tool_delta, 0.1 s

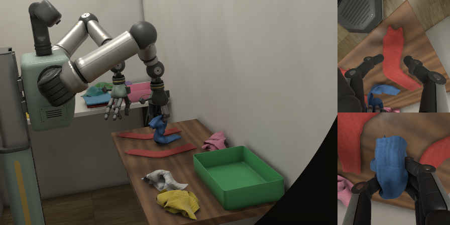R -88 587 1911, 1 100 0, -64 1 77, 3, tips 0 -8 143, 23 7 146, 0 13 146, -23 6 146. L -267 578 2065, 0 100 -1, 48 0 88, 36, tips 0 28 145, 23 -102 129, 0 -26 147, -23 -103 129. Base. Camera 686, -3 27 96, 100 9 0

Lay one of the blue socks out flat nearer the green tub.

R510506510500500506497t500503499i500499499m500496499r500501500 L500500500500500500499t500500500i500500500m500500500r500500501 B500500500
